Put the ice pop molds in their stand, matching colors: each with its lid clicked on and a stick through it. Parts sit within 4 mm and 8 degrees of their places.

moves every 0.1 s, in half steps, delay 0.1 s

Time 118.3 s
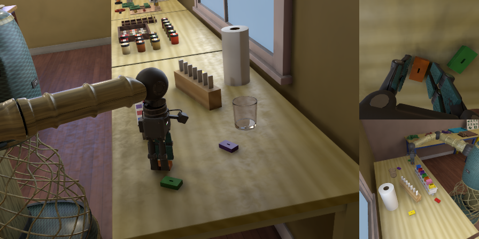C527 R470646473500600500477500403044e364583418

Re498508499
hold
hold
R499500502498500499480
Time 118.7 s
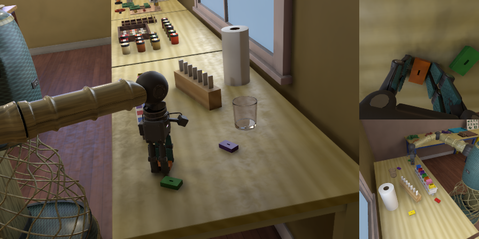C527 R470648473500600500477500403044e363584418

R500500502
R500498502500500500500
hold
hold
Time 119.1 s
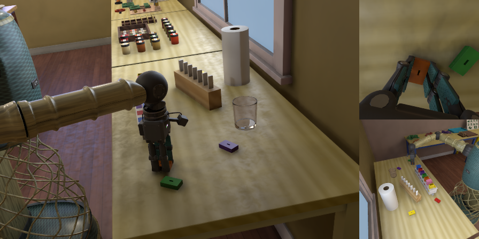C527 R470648473500600500477500403030e364583418

hold
R498484500500500500490
R499466504
R498440517
R495420532500498500500
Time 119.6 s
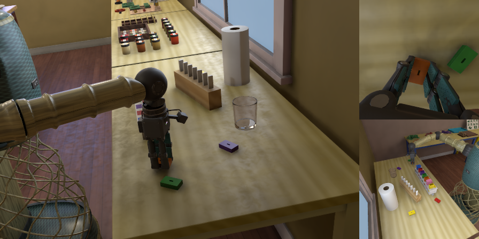C527 R470644474501600500477500403030e363583418

R492416553500494500500
R489426568498492500500e526478514
R488438581500492502500e533484517
R486446590500492502500
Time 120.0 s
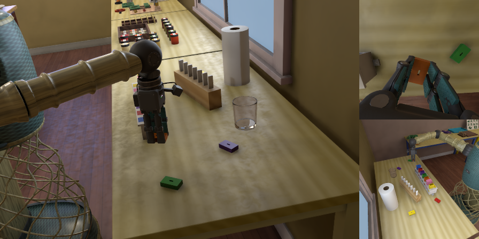C527 R468626487501600499481500402030e369576421

R485456592500490502500
R484462596500490500500
R484468598502490500500
R484474598502490500500
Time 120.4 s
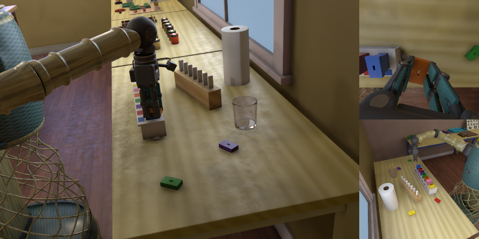C527 R465617504501600499488499401030e376572425

R485476600500490502500e550482536
R485480602500490502500
R485484602500490500500
R483484603502488500500
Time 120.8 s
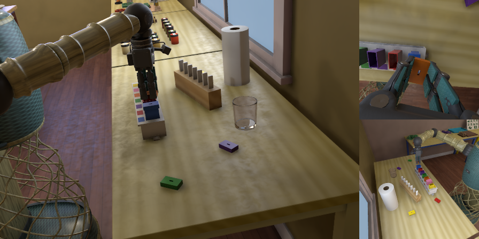C527 R461612526500600500495500400030e387567434

R483488603502488500500
R485492602502490500500e556488555
R483494603502490500500
R483498601500490502500
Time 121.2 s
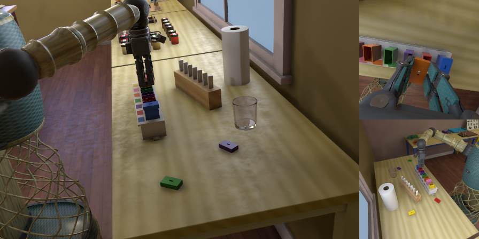C527 R457609552501600500505500400030e402561448

R483502603500490500500
R485508600502490500500
R486514590502490500500e545498559
R488520571502492500500e539508550
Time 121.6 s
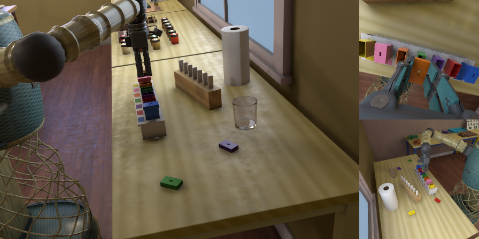C527 R454610574500600500513500401030e413558463

R493522541
R497518515500498500500
R499510502
hold
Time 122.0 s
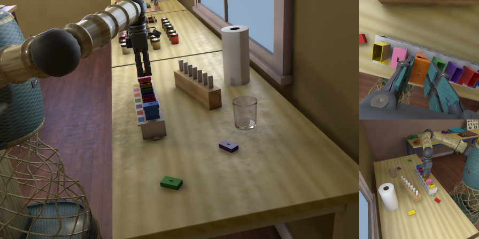C527 R453614582500600500516500401030e416560467

hold
hold
R497520495513500495500
R495538489523500493500
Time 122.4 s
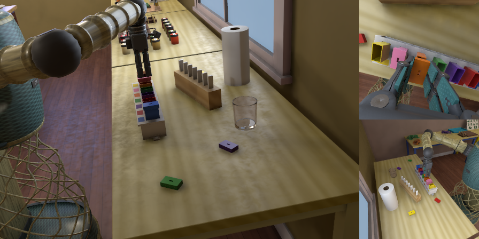C527 R452616582502600504516503401030e415562465

R495534489519500493500
R499520496512500497500
R501508504
R501502506
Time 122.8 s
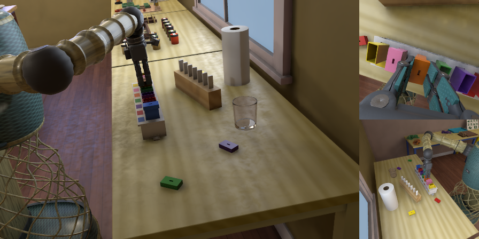C527 R452621580504599514516513402030e412567459

R503500505
R504500507
R504502507
R501504504496500501500
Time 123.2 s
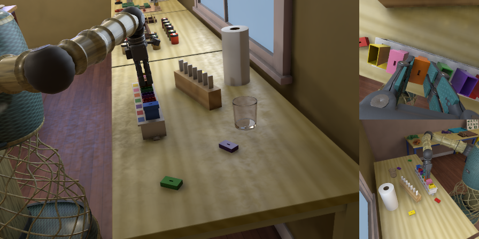C527 R453622582504599514516513402030e413567459

R498508500484500504500
R498510499475500508500
R500506502481500507500
R500502502
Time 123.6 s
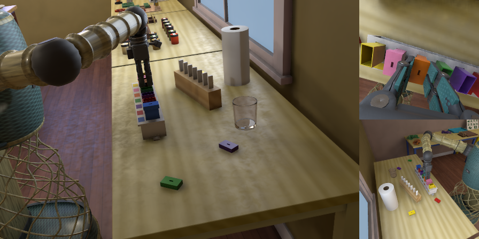C527 R453623582500600501516501401030e417564466

hold
hold
hold
R499510502
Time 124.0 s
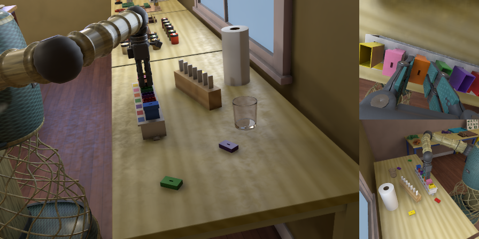C527 R453623582500600501516500401030e417563467

R500516500500500502500
R500520500
R500524500
R500524500
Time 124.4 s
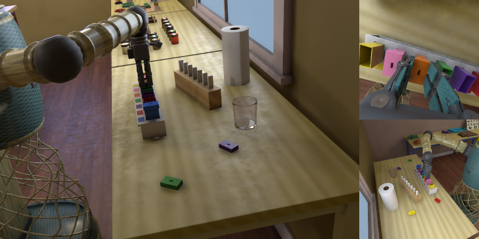C527 R453624582500600501516500401030e417564467

R500522500
R500512500e502514500
R500504500
R500502500
hold
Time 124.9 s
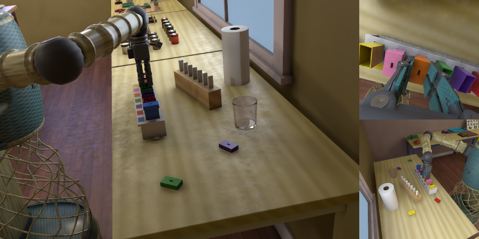C527 R453624582500600501516501401030e417565467

hold
R498502500500500500514
hold
hold
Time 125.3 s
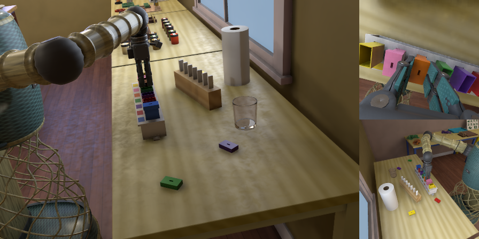C527 R452624582500600500516500401034e417564467

hold
hold
hold
R500482500
R501462504
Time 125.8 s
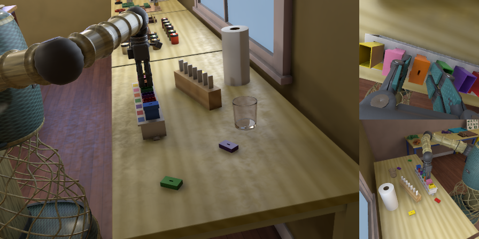C527 R452624582500600501516501401044e417564467

R498442517500508500500
R494432534500518500500
R490446552498528500500
R488470562498534500500
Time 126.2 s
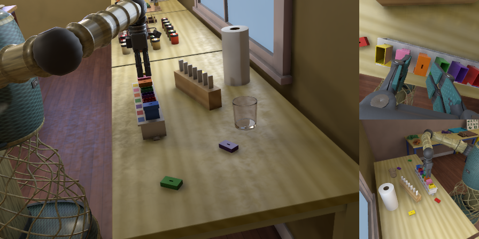C527 R452611587500600501506501400044e419555473

R489490566500536500500e525484556
R489498566500536500500
R487504565500536500500
R487508567500538498500
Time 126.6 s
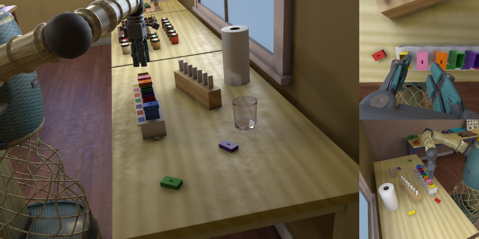C527 R449609599499600500482500402044e423552482

R487512567501538498500
R487518567502536500500
R487524567500536500500
R487528567500536500500
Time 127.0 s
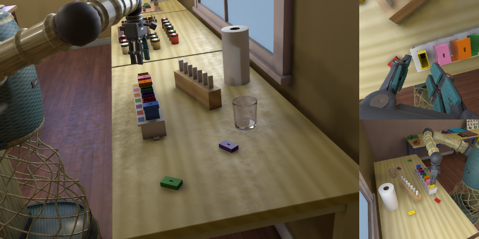C527 R447611614500600500455500411044e427549496

R487532567501536498500
R488540564501536498500
R488554562500536500500e519516563
R488566560500534500500e521528563
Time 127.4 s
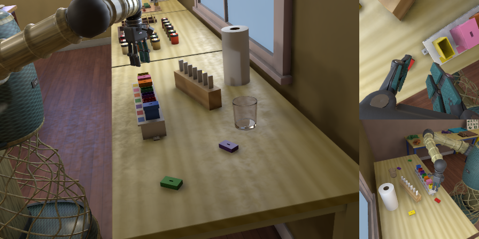C527 R444620630500600500429500429044e432549514

R491574549502526500500e518530549
R493572530502518500500e514530534
R495554514
R499530504501502498500
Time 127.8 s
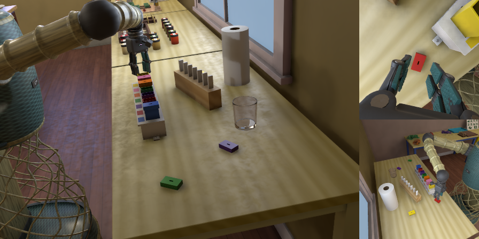C527 R442634639499600500418499443044e435554522

R498512500
R498502500500500500500
R500500500
hold
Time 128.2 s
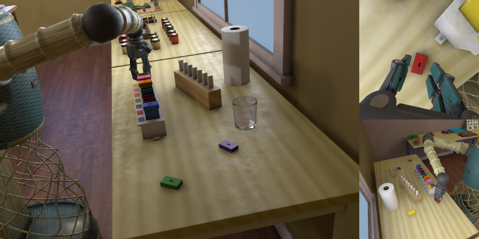C527 R442638640500600500417500444044e435556523

hold
hold
R501518498
R501536496
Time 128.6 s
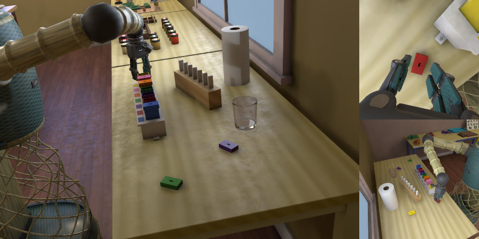C527 R442640640500600500417500444044e435557523

R500538498
R500526500
R500518500500500498500
R500514500
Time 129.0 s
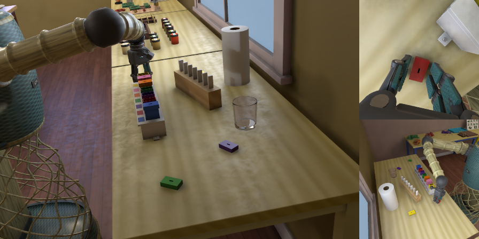C527 R442647639500600500417500444044e436560523

hold
hold
R500498500500500500480
R500500500
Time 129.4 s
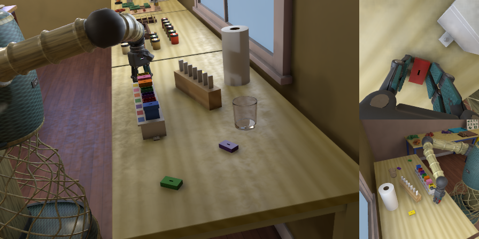C527 R442647639501600500417500444044e436560523

hold
hold
hold
hold
R498484500
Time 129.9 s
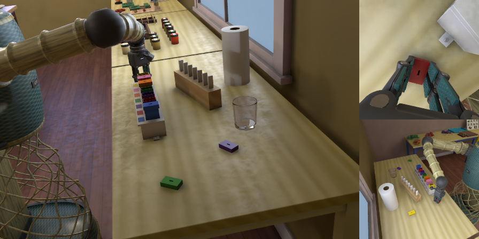C527 R442648639501600500417500444030e436560523

R500466500500500500490
R501438496
R502416489500498500500
R503406477500492500500
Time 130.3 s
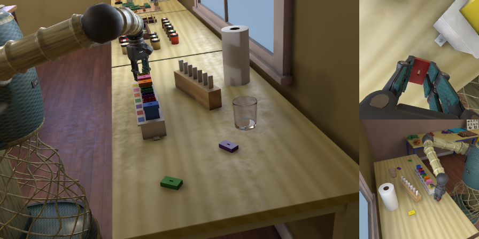C527 R442638639501600500418501443030e435556522

R507408461500486500500e481464453
R511418444500482502500e479474439
R512430429499478502500e479482429
R514442419498472500500
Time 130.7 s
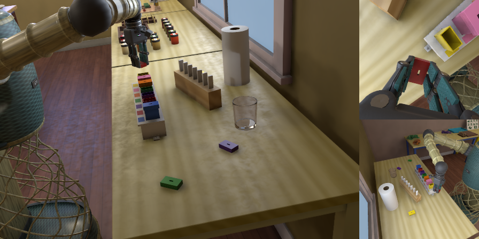C527 R444617626501600501426501432030e430547507

R515452414498470500500
R517462408498470500500
R518470403498468500500
R518478401500468500500
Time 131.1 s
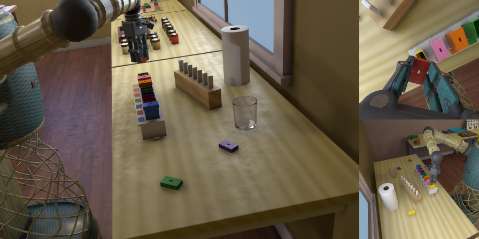C527 R447608609501600500442501419030e425546493

R516484402500468500500e465522414
R517488399498466500500e464526416
R519494399498466500500e463528420
R517498399498468500500
